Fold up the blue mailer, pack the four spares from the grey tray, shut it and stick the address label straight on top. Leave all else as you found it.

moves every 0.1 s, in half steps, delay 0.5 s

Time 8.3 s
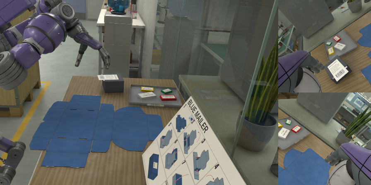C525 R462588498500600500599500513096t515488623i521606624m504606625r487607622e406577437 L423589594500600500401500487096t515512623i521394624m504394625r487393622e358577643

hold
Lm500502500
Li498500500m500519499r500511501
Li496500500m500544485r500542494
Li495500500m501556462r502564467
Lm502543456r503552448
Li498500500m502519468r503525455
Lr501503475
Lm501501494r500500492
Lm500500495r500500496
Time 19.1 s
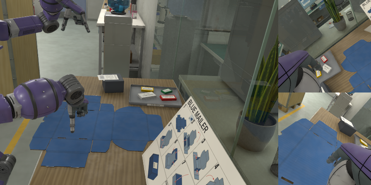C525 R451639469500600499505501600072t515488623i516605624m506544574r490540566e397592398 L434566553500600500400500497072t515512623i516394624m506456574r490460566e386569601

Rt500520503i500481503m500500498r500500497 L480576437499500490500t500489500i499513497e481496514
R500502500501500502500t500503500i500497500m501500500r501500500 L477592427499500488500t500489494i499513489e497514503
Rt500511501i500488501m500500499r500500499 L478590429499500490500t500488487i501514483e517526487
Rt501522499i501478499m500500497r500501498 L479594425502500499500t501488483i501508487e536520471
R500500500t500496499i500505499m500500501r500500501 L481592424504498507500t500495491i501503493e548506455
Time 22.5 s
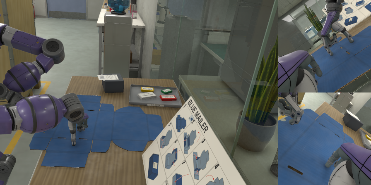C525 R451656469500600500505500600054t515499624i514593625m506543574r490540566e396600400 L410658490542591501409542497029t516484607i516422608m506456574r490460566e412590539

Rt501501501i501502501
hold
hold
hold
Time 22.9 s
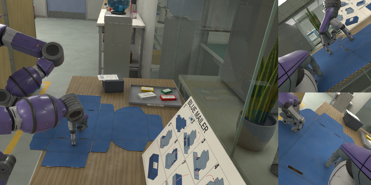C525 R451656469500600500505500600054t514499624i514593625m506543574r490540566e396600400 L415662490545589501411545497029t516484607i516422608m506456574r490460566e411594539

Rt501507500i501495500m500500499r500500499
Rt501515501i501486501m500500497r500500497 L504502501
Rt501525500i502477500
Rt501523500i501478500m500500497r500500497
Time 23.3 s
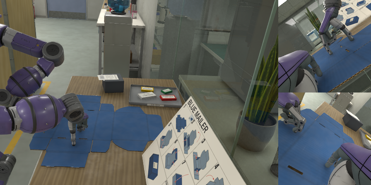C525 R451656469501600500505500600054t515500625i514593626m506543574r490540566e396600400 L415662490545589501411545497029t516484607i516422608m506456574r490460566e411594540

Rt501519500i501482500m500500497r500500497 L504500499
R496530495t501513500i501488500m500500497
R496528495t501504500i501496500m500500497r500500497 L504494499
R495524495t501500500i501500500m500500497r500500497 L506482500501500502500e500500521
R495522495t501497500i501502500m500500497 L508472500501500504500e499502532
Rt501496500i501503500m500501498r500501499 L506472500e500500529
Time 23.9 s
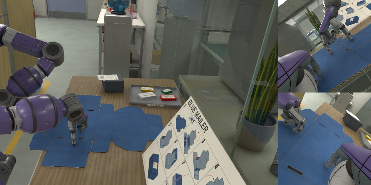C525 R451656469501600500505500600047t514504625i514589626m506543571r490540563e396600400 L415662491545589501411545497029t516484607i516422608m506456574r490460566e411594540

Rt501495500i501504500m500500501r500501501 L506470500e498500523
Rt501494500m500500503r500501502 L512468499e500494523
Rt501493500i501505500m500500504r500500503 L518466499e504482520
Rm500500503r500499503 L525464499e507472517
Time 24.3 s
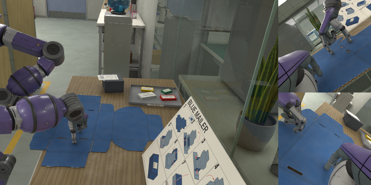C525 R451656469500600500505500600042t514508625i514587626m506544567r490540559e396600400 L416660490545589502411545497030t516484607i516422608m506456574r490460566e411594543

Rm500500503r500499503 L532462501e507466519
R495522495t501493500i501505500 L538464502t499498499e506464521
Rm500500502 L546468502t499497499e505460524
Rr500500501 L552472502499500502500e502462529
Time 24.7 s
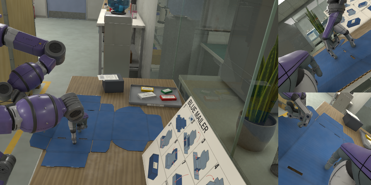C525 R451656469500600500505500600042t514508625i514587626m506544567r490541559e396600400 L417655491544590502410544497031t516485608i516422608m506456574r490460566e411594547

Rt501494499 L556478501499500504500t499497499e501464527
Rr500500501 L559488502500498506500e501470525
Ri501505500m500500501 L561496502500498506500
R495520497496500501500 L563506503498500509500
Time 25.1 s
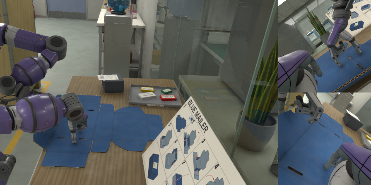C525 R451656469501600500505500600043t514507625i514588626m506544571r490540563e396600400 L421647491544590502410544497031t516485607i516422608m506456574r490460566e412588550

L559514502498500509500
L553522504498500509500t500498499e497496511
L540522503500500508500
Rr500500501
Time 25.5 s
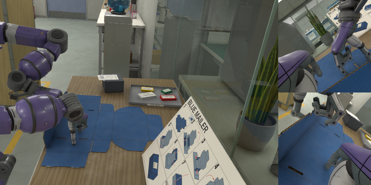C525 R451656469501600501505499600048t514503625i514589626m506544572r490540564e395600400 L431643491542591502409542497030t515484607i516422608m506456574r490460566e412582555

Lt500499499
Lt500500499
L506504500
L496498499500504500500
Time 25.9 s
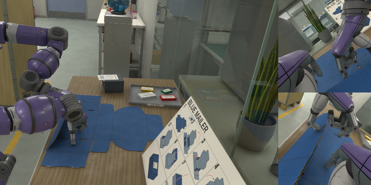C525 R451656469501600501506499600050t514502624i514590626m506544573r490540564e395600399 L443645491536593501407536497029t515483607i516422608m506456574r490460566e411580559

R496522499 L479488498500512500500
L462484496499520504500
L452486493499526513500e495474526
L450486500503530518500t501502500e492464531
L449480512504534520500e484456554
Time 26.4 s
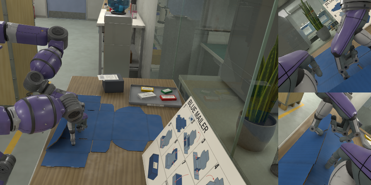C525 R451656469501600501506499600050t514501624i514590626m506544573r490540565e395600399 L444646491534594501406534497029t516483607i516422608m506456574r490460566e411580559

L454478542505538517500e467452582
L459482574504542515500t500502500e443448620
L464490602504544513500e413456641
L470496623503542510500t499501500e379478659
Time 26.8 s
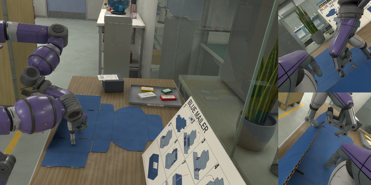C525 R451656469501600501506499600050t514501624i514589626m506544573r490540565e395600399 L437643490531595497405531508028t516482606i516422608m506456574r490460566e411577563

L475502632502540506500t499500500e346512660
L477506631502536506500e332528635
L483518615501532502500e348534595
L493534585498524499500e396534550
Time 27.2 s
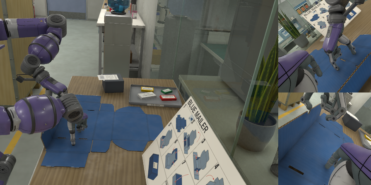C525 R451656469501600501506499600050t514501624i514590626m506544573r490540565e395600399 L427639497519598494408520534029t517484607i516422608m506456574r490460566e404567578

L501554554498514499500e444534524
L508560527498506499500e483534507
L507548509499502498500
L504526501
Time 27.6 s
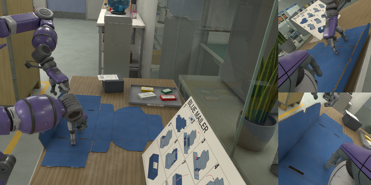C525 R451656469501600501506499600050t514501624i514589626m506544573r490540565e395600399 L420639526512599491422515561030t516484607i516422608m506456574r490460566e368569613

hold
hold
hold
L529492506497500497500
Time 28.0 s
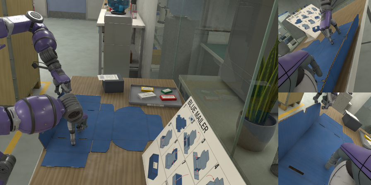C525 R451656469501600501506499600050t514501624i514589626m506544573r490540565e395600399 L420648535512599488428517567030t516484607i516422608m506456574r490460566e361574616

L555486509494500493500
L569484503494502493500
L571488493494508493500
L568490475495518495500
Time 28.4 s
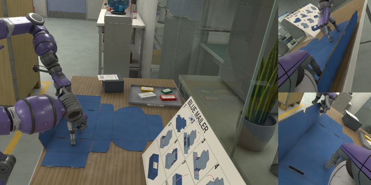C525 R451656469501600501506499600050t514501624i514589626m506544573r490540565e395600399 L420651536513598488428517567030t516484607i516422608m506456574r490460566e361576616

L558492461498526499500t500499500
L544490444500530500500
L528490438500532500500
L506490432500534500500t499499499e570438424
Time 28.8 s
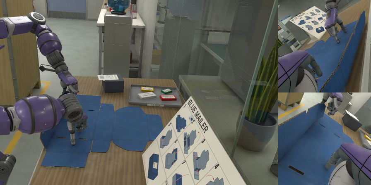C525 R451656469501600501506499600050t514501624i514590626m506544573r490540565e395600399 L430648536516597485430522567030t516485607i516422608m506456574r490460566e365575615

L489492432500536500500e550466440
L472498437501536502500e534482457
L462500440500534500500
L457506452500530500500
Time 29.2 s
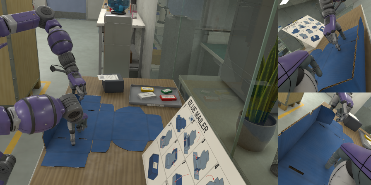C525 R451656469501600501506499600050t514501624i514589626m506544573r490540565e395600399 L440646527514597480443525579030t516484607i516422608m506456574r490460566e381564605

L456510461500528500500
L463512473501520502500
L472510481500514500500
L485506490
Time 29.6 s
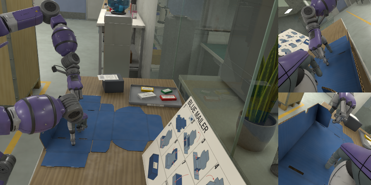C525 R451656469501600501506499600050t514501624i514589626m506544573r490540565e395600399 L437645514509597478465524590029t516484607i516422608m506456574r490460566e393555591

L495504497
Lt501501500
hold
hold
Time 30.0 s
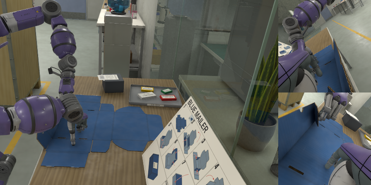C525 R451656469501600501506499600050t514501624i514590626m506544573r490540565e395600399 L428647506505597476482524595029t515483607i516422608m506456574r490460566e397554586

hold
L523494514501492502500
L542486532500484500500e487492514
L550482552500480500500e476500532
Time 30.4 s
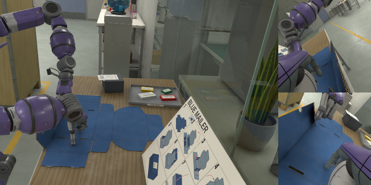C525 R451656469501600501506499600050t514501624i514590626m506544573r490540565e395600399 L427647505505597476483524596029t516483607i516422608m506456574r490460566e397555586

L541486565498480501500e464504548
L529482573500480500500e453504555
L517476568500484500500e449502554
L533470557505492503500e470494527
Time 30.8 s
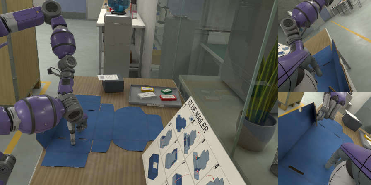C525 R451656469501600501506499600050t514501624i514590626m506544573r490540565e395600399 L430646507505597477479524595029t516484607i516422608m506456574r490460566e397554586

L558472550509502504500e500484494
L580492548512506505500e521500479
L589516550512508505500e535538478
L593544551509506504500e540574480
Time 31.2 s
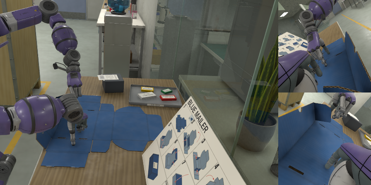C525 R451656469501600501506499600050t514501624i514590626m506544573r490540565e395600399 L437642521509597477467524591030t516484607i516422608m506456574r490460566e390554594

Re501504504 L591562549509504502500e540594474
L591574549509504502500e544596458
L584572547e546588443
L558564529504502501500e535572447
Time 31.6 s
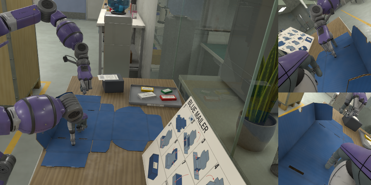C525 R451656469501600501506499600050t514502624i514590626m506544573r490540565e395600399 L449638531506598483467518593030t516484607i516422608m506456574r490460566e388554596

L534552511e522552459
L517538495
L510520485
L505508482
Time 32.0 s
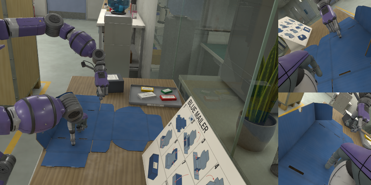C525 R451656469501600501506499600050t514501624i514590626m506544573r490540565e395600399 L468652543503599489470512595030t516484607i516422608m506456574r490460566e399575587

L501504483
L501504487
Lt500499500
hold
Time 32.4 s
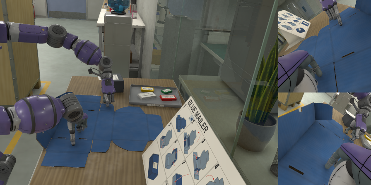C525 R451656469501600501506499600050t515501624i514590626m506544573r490540565e395600399 L472660544502599490471511595030t516484607i516422608m506456574r490460566e402583581

Lt500498500
L502504491498500499500t500497499
L500498494486500496500
L500492494473500493500t500496499
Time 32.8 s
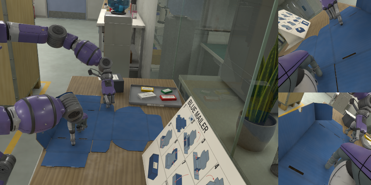C525 R451656469501600501506499600050t514501624i514589626m506544573r490540565e395600399 L473660542503599490470510595031t516486607i516422608m506456574r490460566e403582580

L501486496466500491500
L501482496466500491500t501496498
L502478493477500494500
L503478487t502496498
L503472481t502496498
L502466477
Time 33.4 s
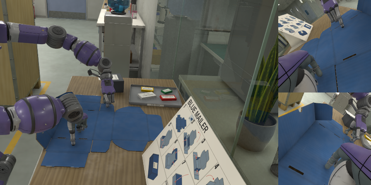C525 R451656469501600501506499600050t515501624i514589626m506544573r490540565e395600399 L473659542506598483471518594031t515486608i516422608m506456574r490460566e401585582

L501462468
L501458458t503498499
L501464444
L502474433502500501500
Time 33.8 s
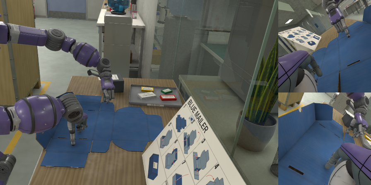C525 R451656469501600501506499600051t515501624i514589626m506544573r490540565e395600399 L473655542510594468472534590030t515484607i516422608m506456574r490460566e399588585

L502490425505500503500
L502504420507500504500t501502501
L506520426509500504500t501504502
L511524430507496502500t500505502
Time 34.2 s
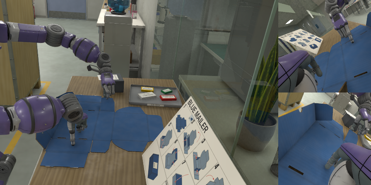C525 R451656469501600501506499600051t515500624i514589626m506544573r490540565e395600399 L473647538510594468472534590028t516482606i516422608m506456574r490460566e398582587

L512522440507494502500
L511530445509494502500t499502500
L514536453509494502500t499501500
L512538463505494503500t499500500
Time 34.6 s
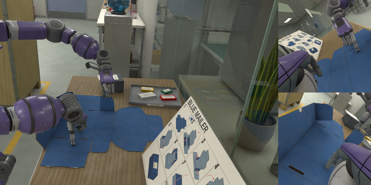C525 R451656469501600501506499600051t515501624i514589626m506544573r490540565e395600399 L473641525509596472472530591025t517480605i516422608m506456574r490460566e401577584

L511534474502492501500t499500500
L510530483
L509518493500496500500t499500500
L504506499500498500500
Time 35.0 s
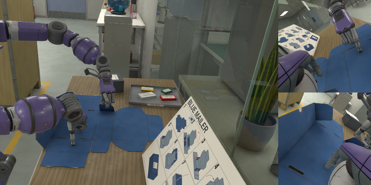C525 R451656469501600501506499600051t515501624i514589626m506544573r490540565e395600399 L475647513508597478468524592030t517485607i516422608m506456574r490460566e406577575

L502482514502498501500t499499500
L502464529507500502500t499499499
L502458545512500505500
L500464552517500508500
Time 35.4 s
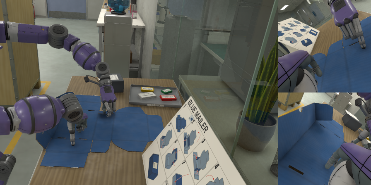C525 R451656469501600501506499600051t515501624i514589626m506544573r490540565e395600399 L477653507508598481464521591030t516485607i516422608m506456574r490460566e409580568

L501472556519500507500t501500500
L499478554517498508500
L492470560507488504500e479470543
L487460564498478499500e464468570
